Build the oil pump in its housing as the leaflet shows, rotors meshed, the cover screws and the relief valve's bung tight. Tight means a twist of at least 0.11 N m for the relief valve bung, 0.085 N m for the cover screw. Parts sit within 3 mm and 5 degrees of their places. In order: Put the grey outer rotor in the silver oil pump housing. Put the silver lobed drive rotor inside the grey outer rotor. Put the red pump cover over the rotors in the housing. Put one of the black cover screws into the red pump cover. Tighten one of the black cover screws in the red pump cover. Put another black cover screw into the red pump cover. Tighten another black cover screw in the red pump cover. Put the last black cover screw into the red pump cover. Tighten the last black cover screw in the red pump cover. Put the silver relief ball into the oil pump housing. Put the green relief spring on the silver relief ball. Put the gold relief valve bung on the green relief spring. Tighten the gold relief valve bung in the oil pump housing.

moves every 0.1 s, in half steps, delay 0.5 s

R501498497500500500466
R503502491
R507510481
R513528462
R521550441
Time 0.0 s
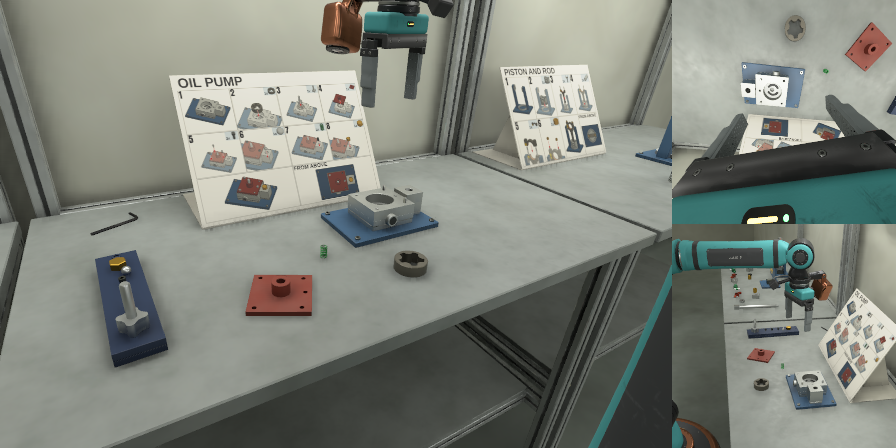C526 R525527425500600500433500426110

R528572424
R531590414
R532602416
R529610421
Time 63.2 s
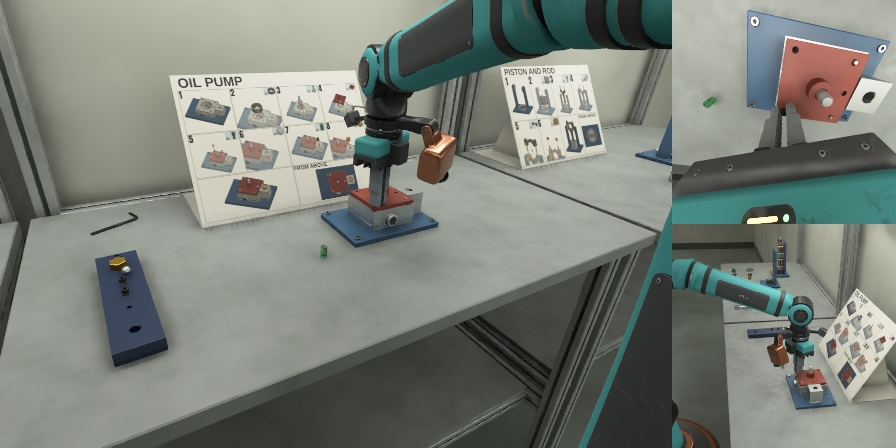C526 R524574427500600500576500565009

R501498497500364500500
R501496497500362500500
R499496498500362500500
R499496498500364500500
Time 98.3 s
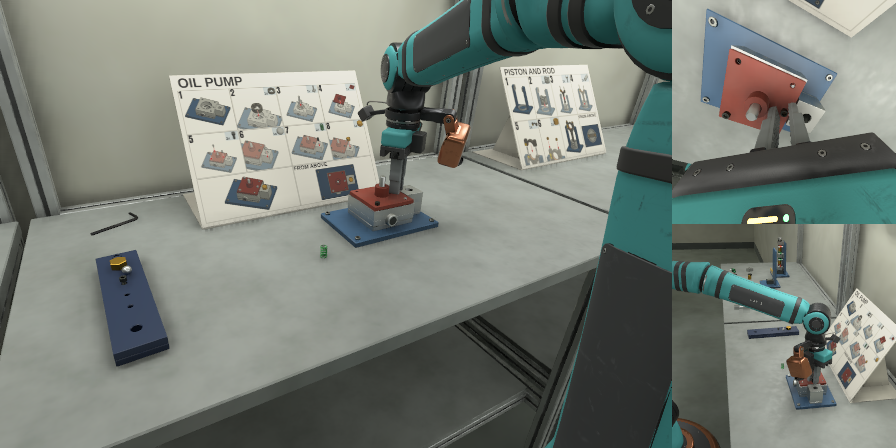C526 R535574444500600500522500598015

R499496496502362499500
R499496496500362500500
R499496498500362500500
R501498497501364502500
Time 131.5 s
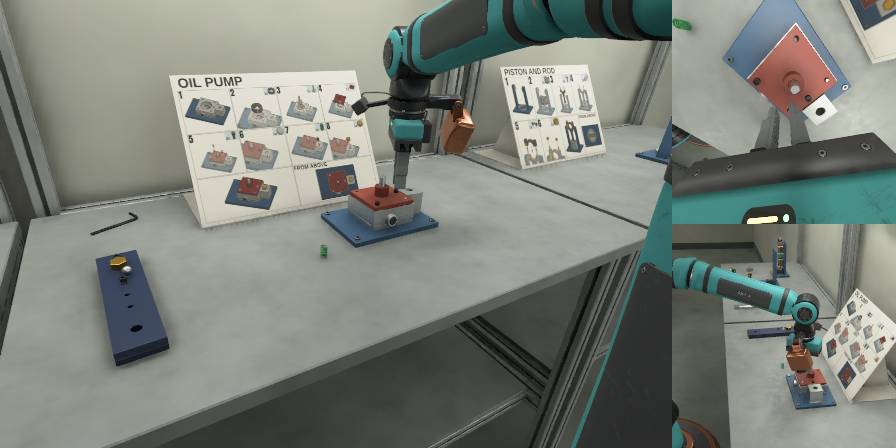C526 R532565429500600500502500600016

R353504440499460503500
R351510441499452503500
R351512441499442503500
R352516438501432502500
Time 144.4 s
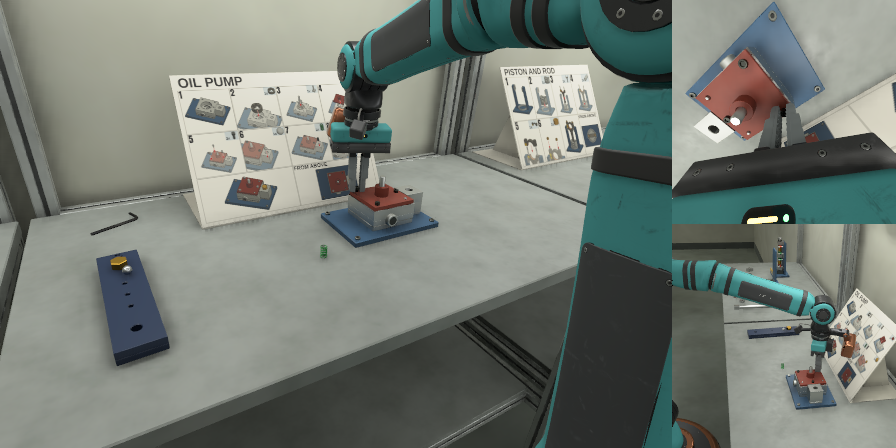C526 R515574443499600500401499511008

R499498496498638501500
R499498496500638500500
R499498496500638500500
R499498496498636501500
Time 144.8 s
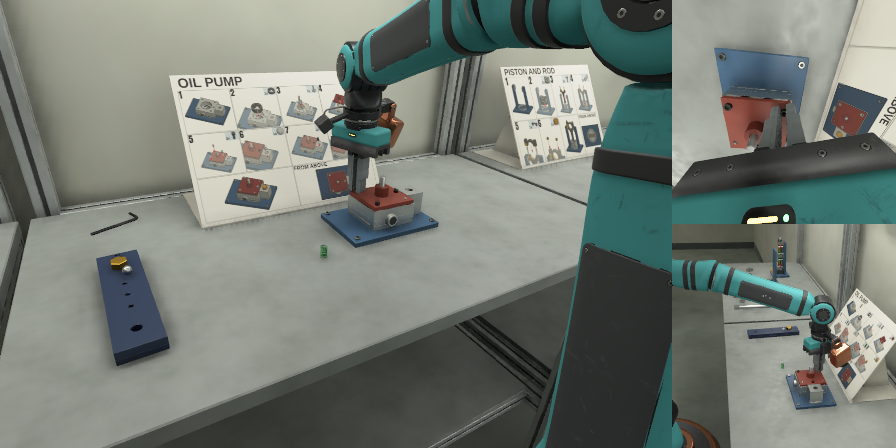C526 R515574443500600501442499581008

R499498496498636501500
R499498496498630501500
R499498496500592500500
R499498496500542500510
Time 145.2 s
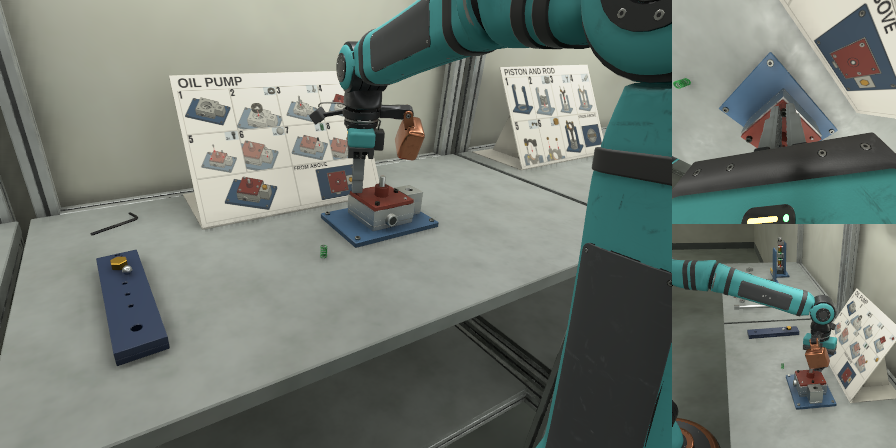C526 R515574443500600501521499598008

R499498496501468502507
R501498497498412501500
R501496497498376501500
R501496497500366500500
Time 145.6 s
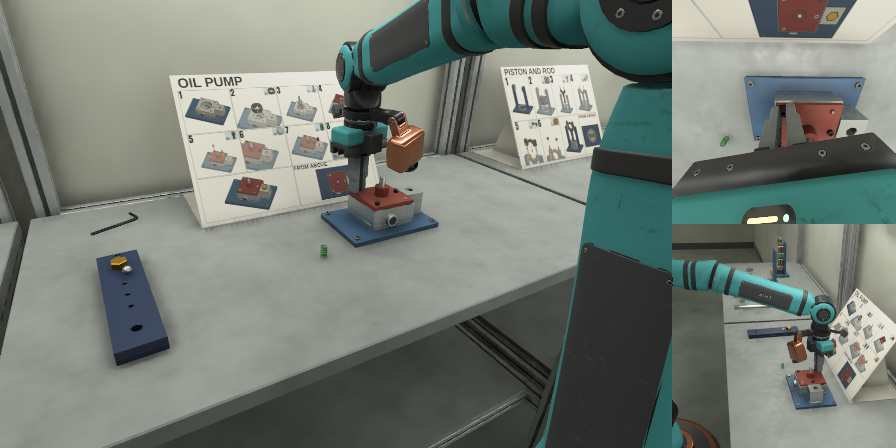C526 R515574443501600500582499557008

R499496498500362500500
R501498497500362500500
R499498498500362500500
R499498498501364502500
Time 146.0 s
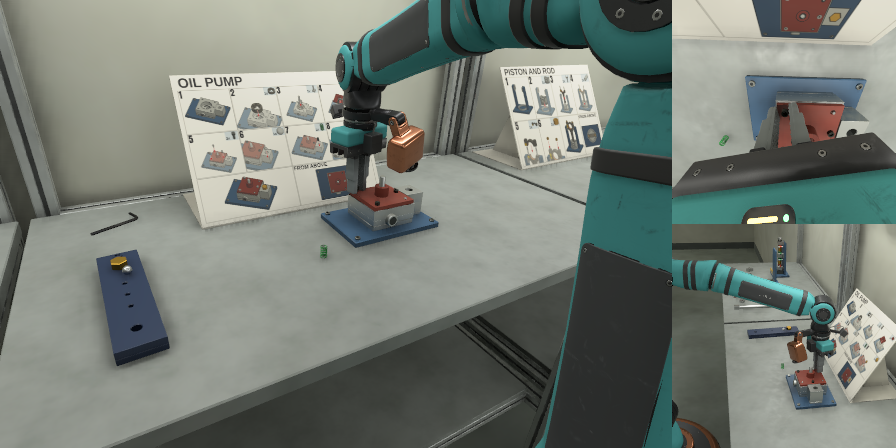C526 R515574443500600500557500582015

R501496496503364501500
R501496497503364501500
R501496497502362499500
R499498498500362500500
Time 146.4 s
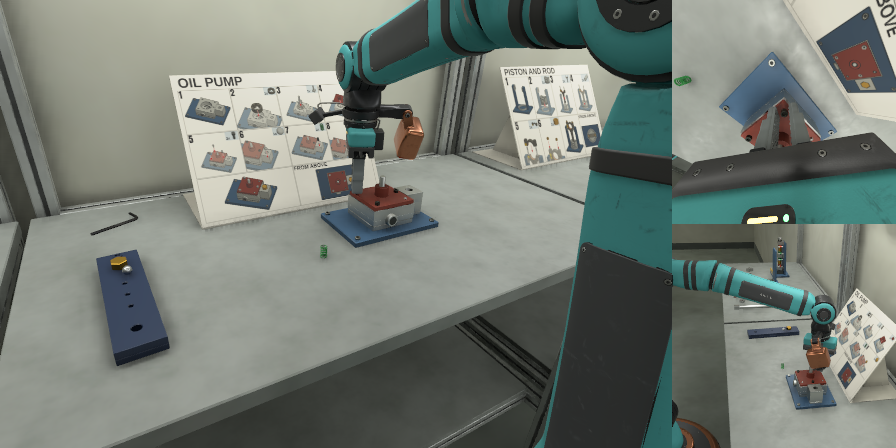C526 R515574443501600499477501597015

R499498498500362500500
R501496496500364500500
R501496497501364502500
R501496496501364502500
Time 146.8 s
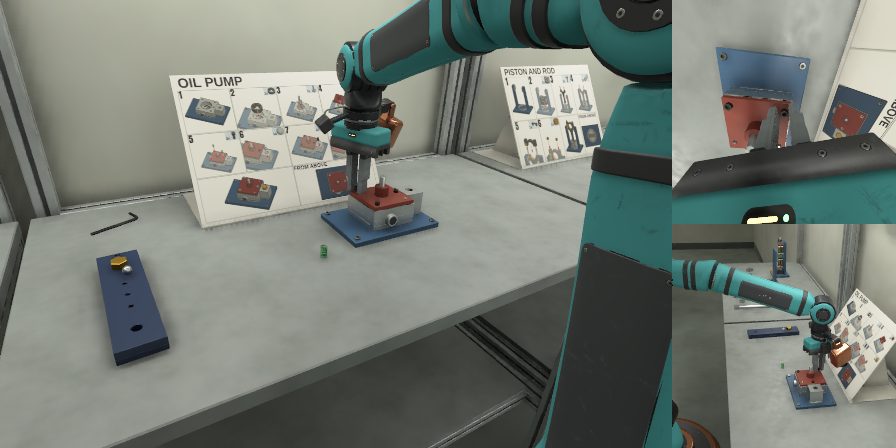C526 R515574443500600500413500549015

R499498498500362500500
R499498498500362500500
R499496498500362500500
R501496497500364500500
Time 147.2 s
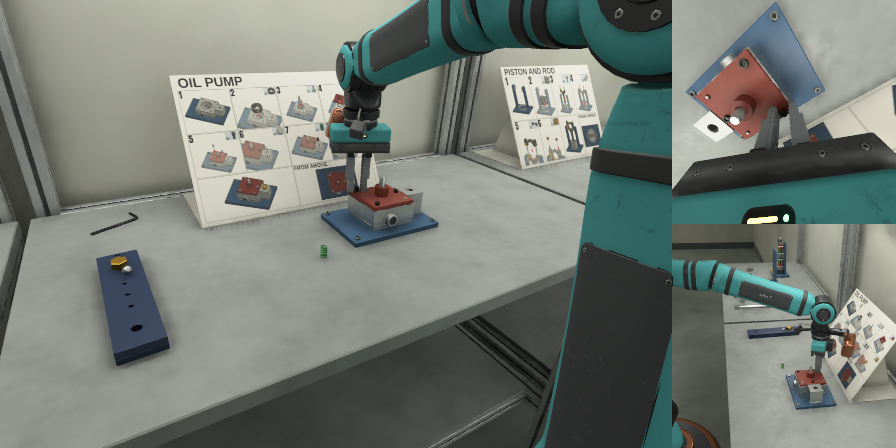C526 R515574443500600500405500468015

R501496497500364500500
R501498497500364500500
R499498498500364500500
R499498498500364500500
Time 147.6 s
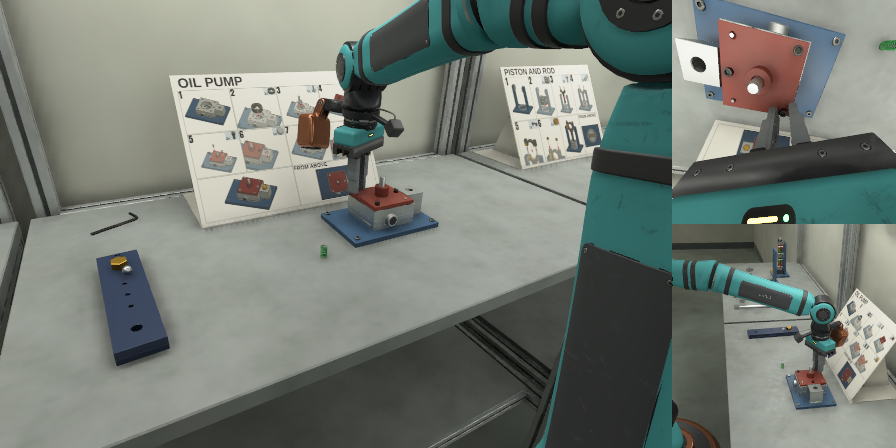C526 R515574443500600500460500408015

R499496498500362500500
R501496497499362498500
R501496497499362498500
R501498496499370498500
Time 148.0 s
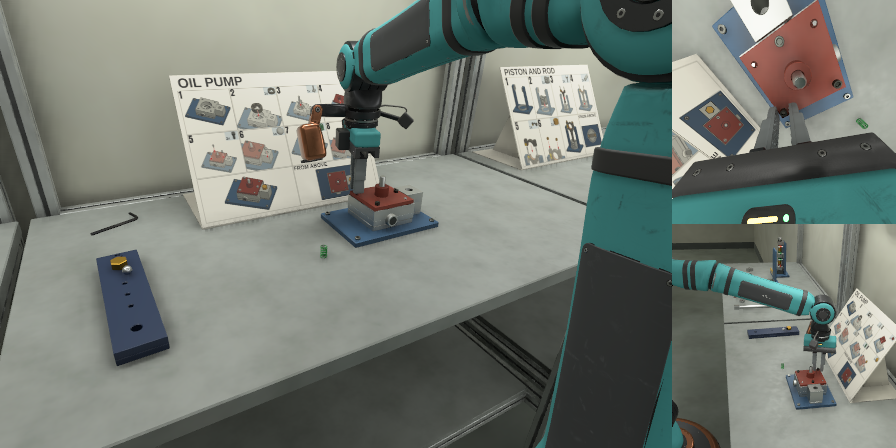C526 R515574443500600500540500408015

R499498498500410500500
R499498498500454500500
hold
hold
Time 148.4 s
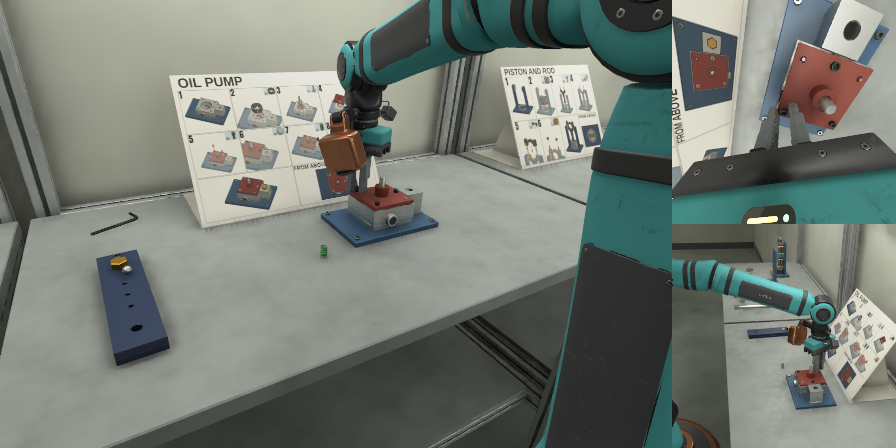C526 R515574443500600500595500469015

hold
R501496497500548500485
R501496497500594500500
R499496496500628500500
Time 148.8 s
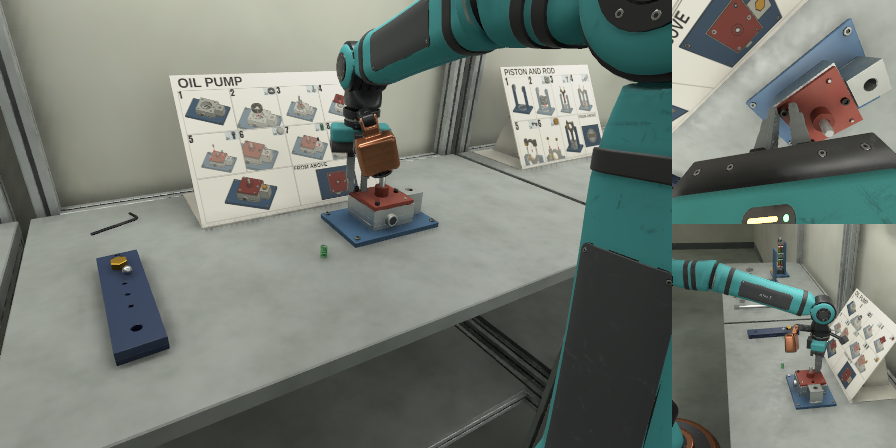C526 R515574443500600500600500509015

R499496496500636500500
R499496496500636500500
R501496496500638500500
R501496497500636500500
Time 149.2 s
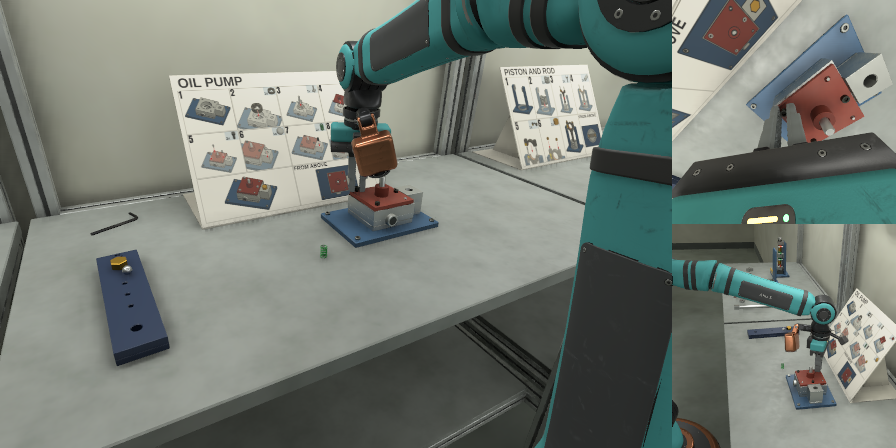C526 R515574443500600500599500485009

R501496497500638500500
R501498496502636499500
R501498496502638499500
R501498496502636499500
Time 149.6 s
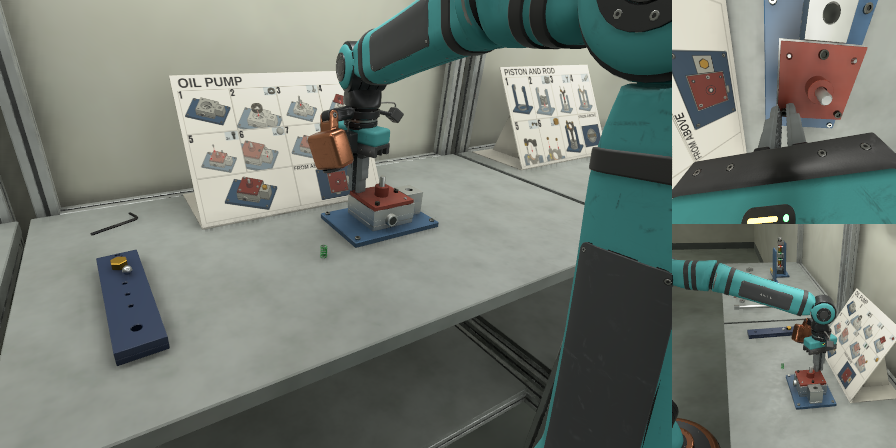C526 R515574443500600499556499417009

R501498496500638500500
R501498496500636500500
R501498496500636500500
R501498496500636500500
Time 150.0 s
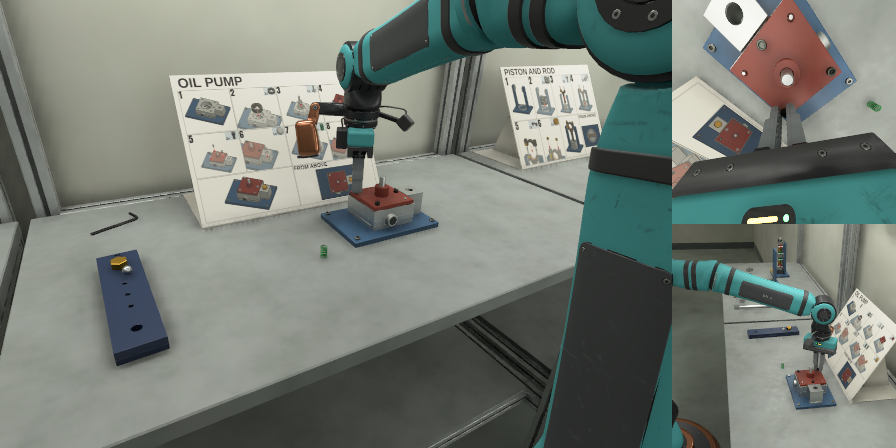C526 R515574443500600500477500403009

R501498496500638500500
R501498496499638498500
R501498496499638498500
R501498496499636498500
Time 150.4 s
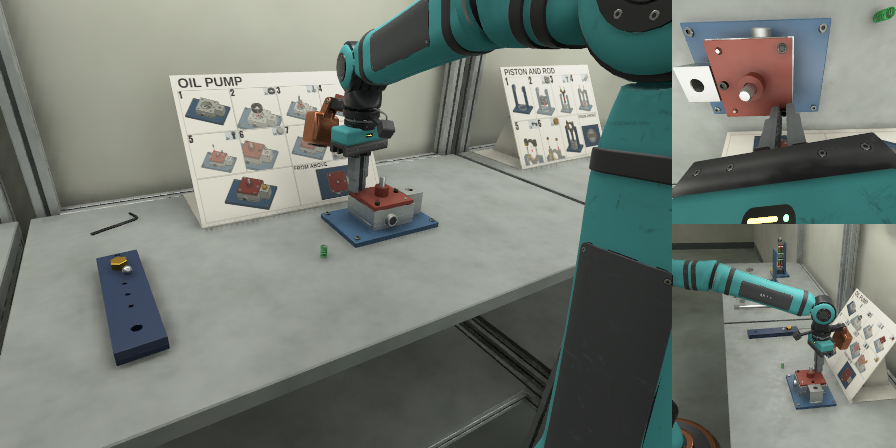C526 R515574443500600500413500451009

R499498496500636500500
R499498496499636498500
R499498496499638498500
R501498496499638498500
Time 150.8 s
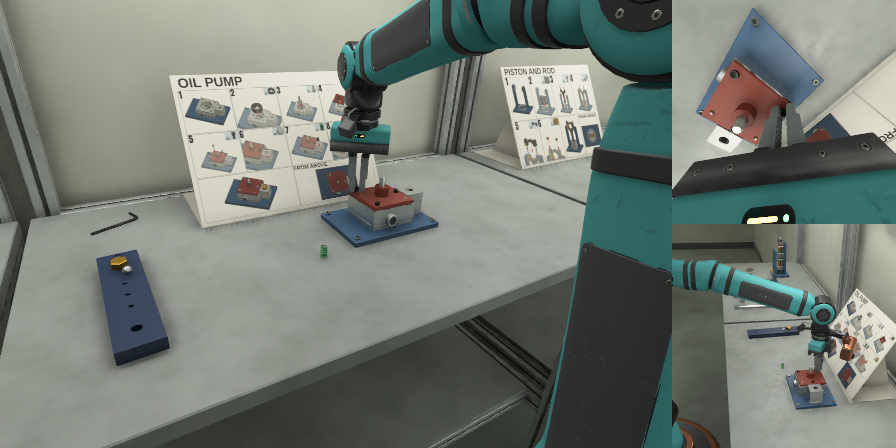C526 R515574443500600500405500532009

R501498496500636500500
R501498496500636500500
R501498496500636500500
R499498496498638501500
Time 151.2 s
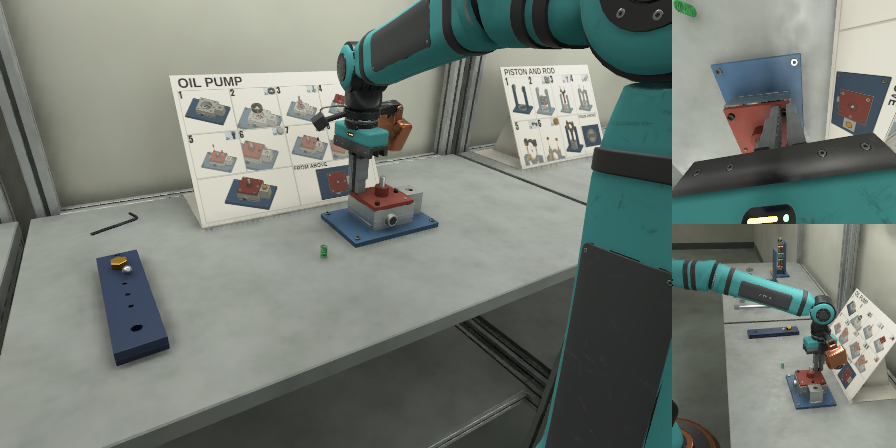C526 R515574443500600500460500592009

R499498496498630501500
R499498496498592501500
R499498496500540500510
R499498496500468500506
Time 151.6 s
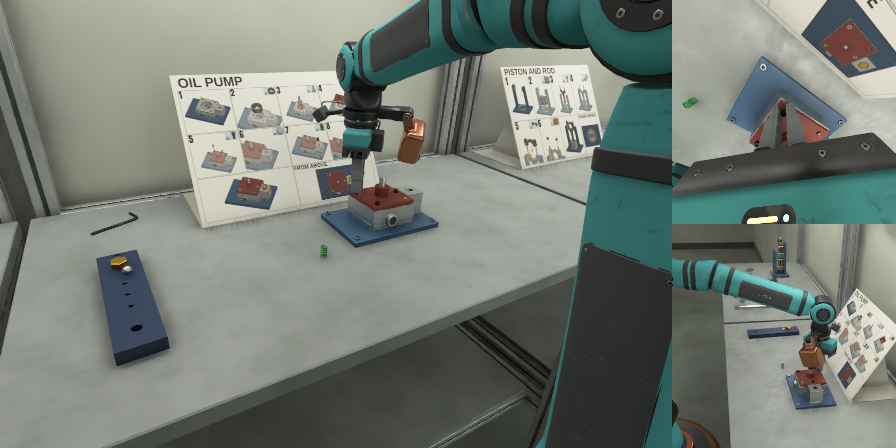C526 R515574443500600501541499591009

R501496497500410500500
R501496497498376501500
R501496497498364501500
R499498498501364502500
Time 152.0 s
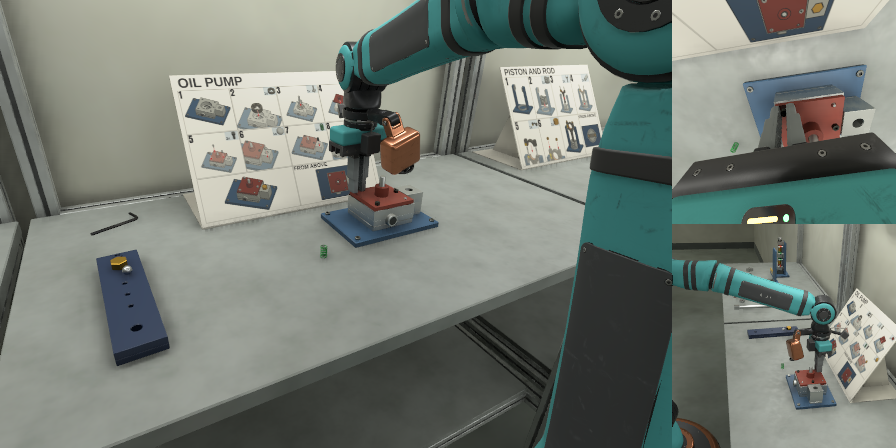C526 R515574443501600500585500552019

R499498498501362502500
R501496497503362501500
R501496497502362499500
R501496497502364499500
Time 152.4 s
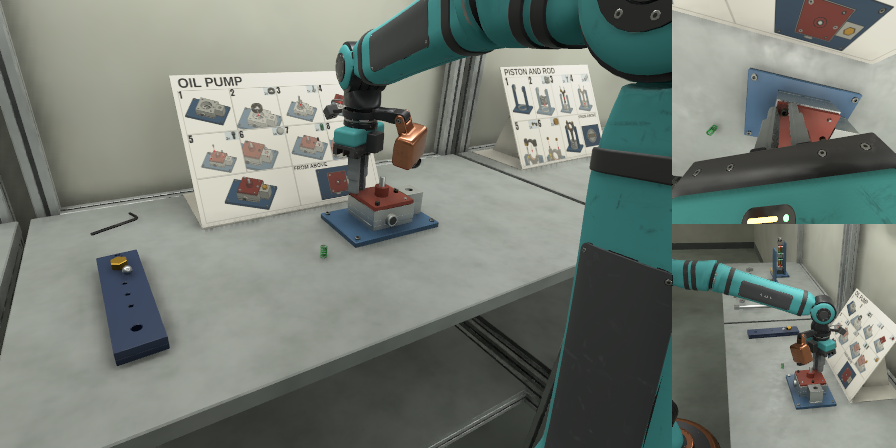C526 R515574443501600499539500592015

R499498496500364500500
R499498496500364500500
R499498498500362500500
R501496497501362502500
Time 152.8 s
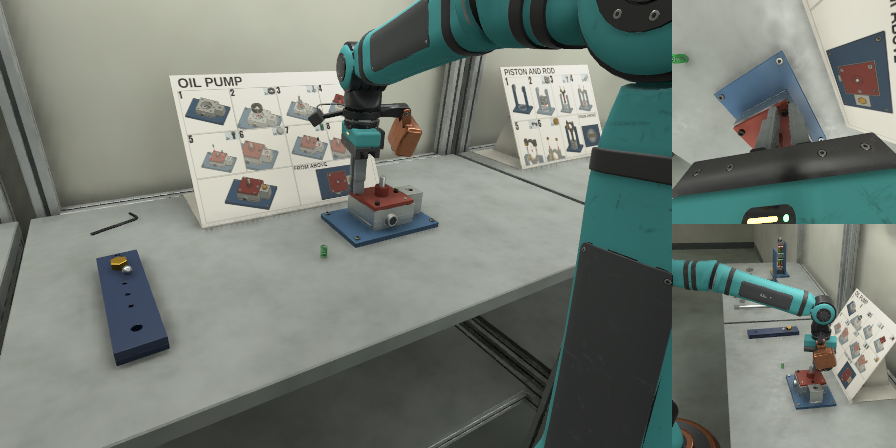C526 R515574443500600500458500591015

R501496497501362502500
R501496497501364502500
R501496497500364500500
R499498498500364500500
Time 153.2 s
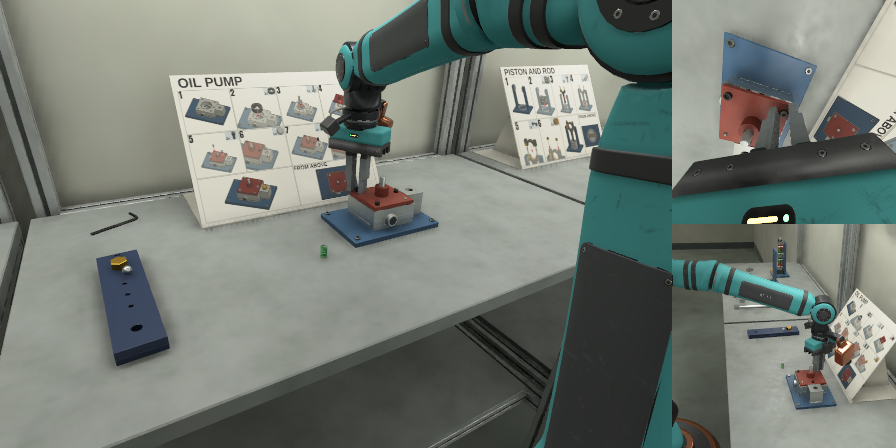C526 R515574443501600500405501530015

R499498498500362500500
R499498498500362500500
R501496497500362500500
R501496497500364500500
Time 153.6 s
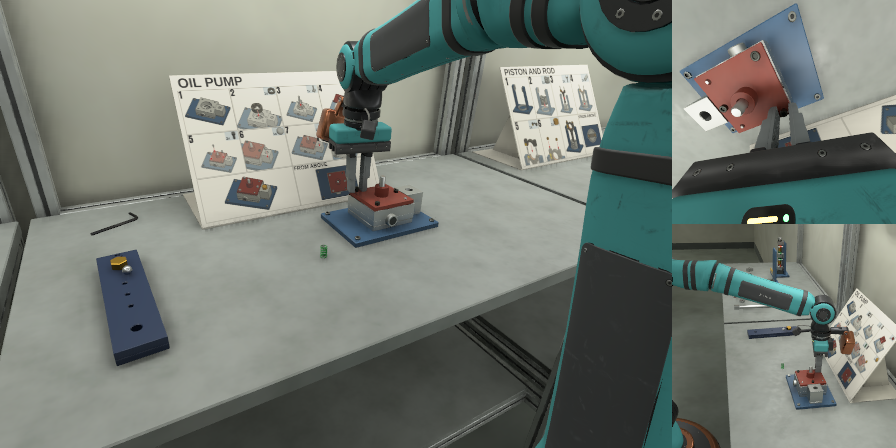C526 R515574443500600500414500450015

R501496497498364501500
R499498498498364501500
R499498498498364501500
R499498498500362500500
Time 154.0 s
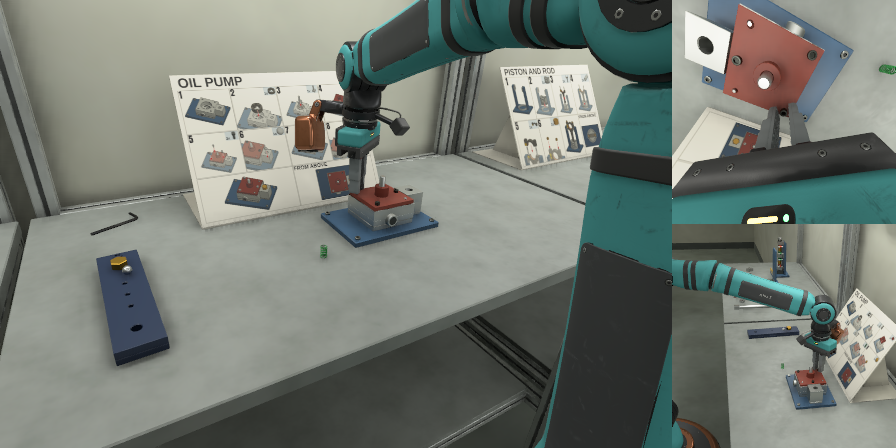C526 R515574443500600500479500402015

R501496496500362500500
R501496496500362500500
R501496497500372500500
R499496498500410500500
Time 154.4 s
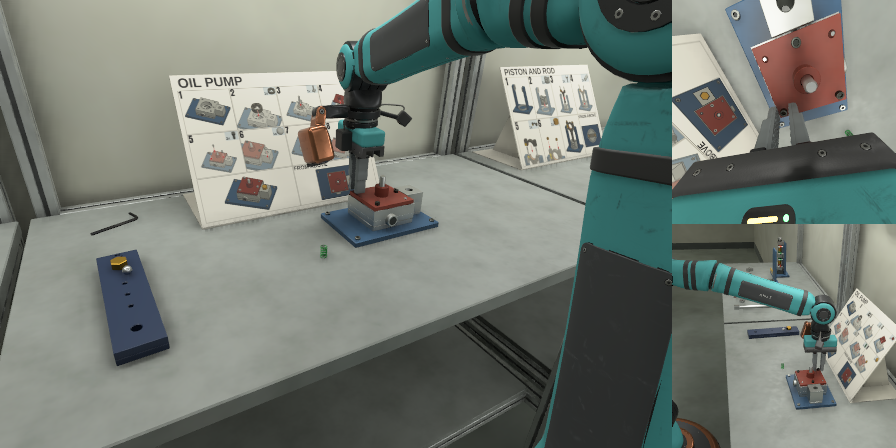C526 R515574443500600500558500419015

R499498498500454500500
hold
hold
hold
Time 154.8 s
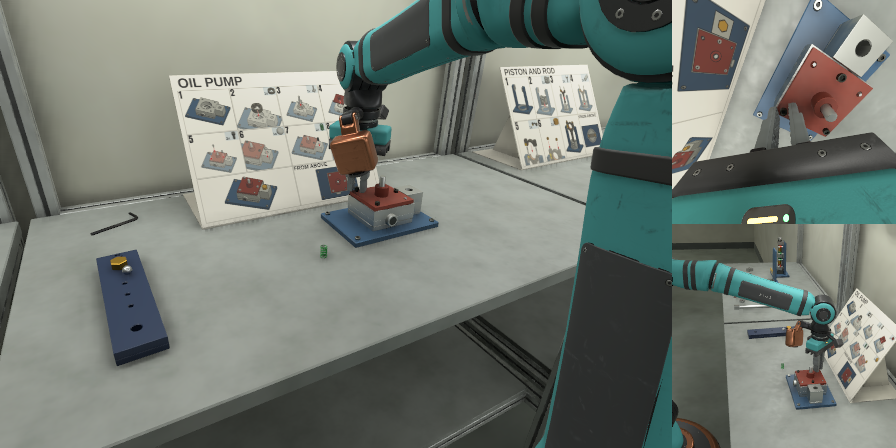C526 R515574443500600500599500488015

R501496497500546500485
R499496498500592500500
R499496498500628500500
R499496498502638499500
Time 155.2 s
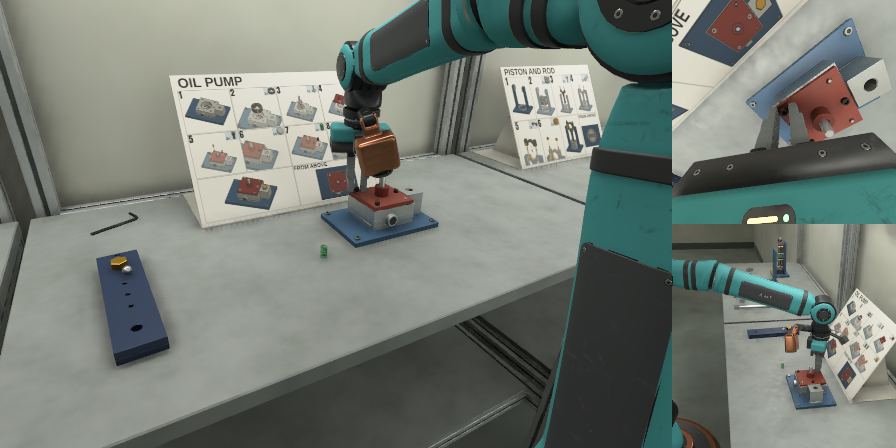C526 R515574443500600499600500508015

R501496497500638500500
R501496497500638500500
R501496497500636500500
R501496497500636500500
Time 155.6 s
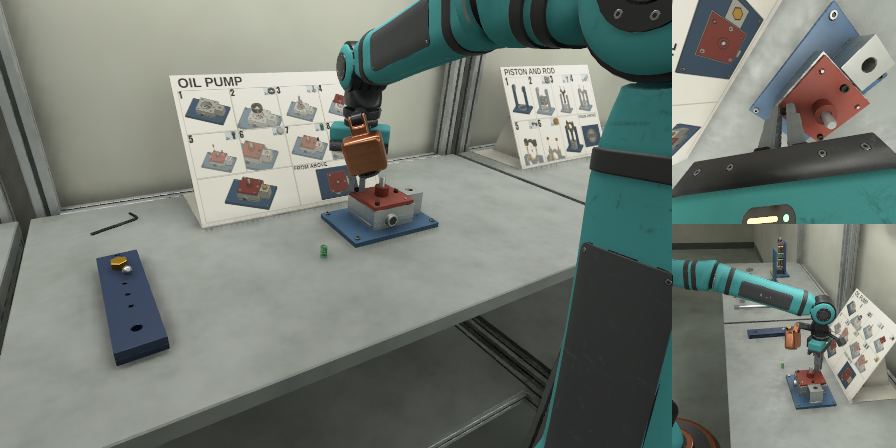C526 R515574443500600499594500466009

R501498497500636500500
R501498496500638500500
R501498496499638498500
R501498496499638498500
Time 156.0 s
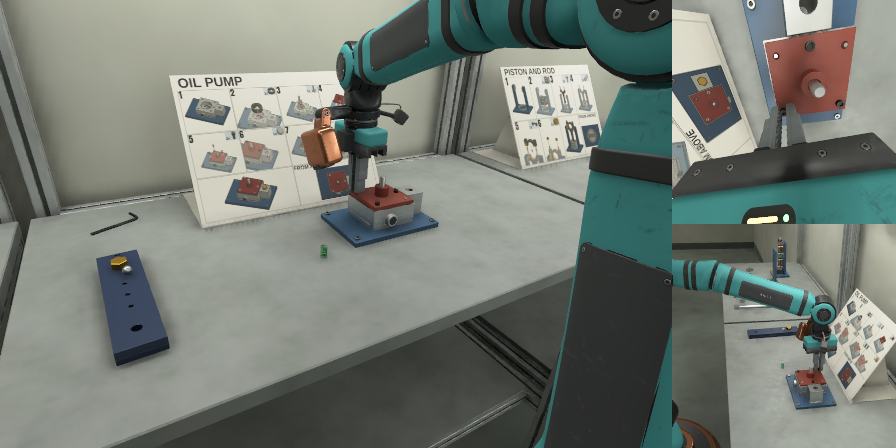C526 R515574443500600499538499407009

R501498496499636498500
R501498496500636500500
R501498496499636498500
R501498496499636498500
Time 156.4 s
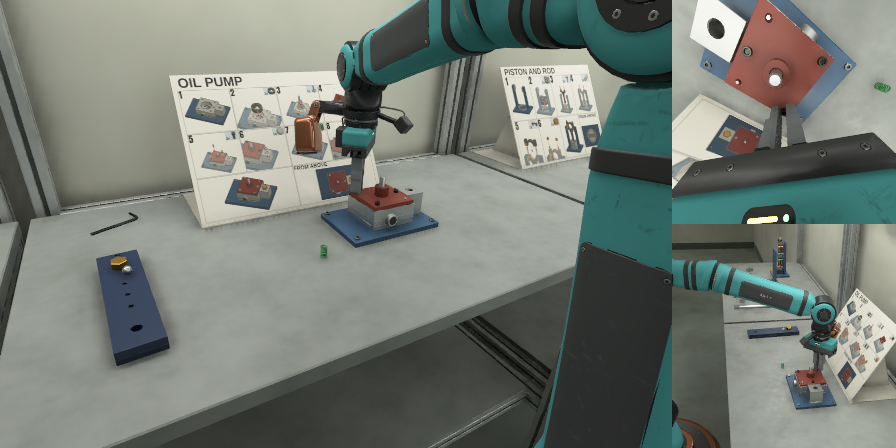C526 R515574443500600499457499410009

R501498496499636498500
R501498496499638498500
R501498496499638498500
R501498496499638498500
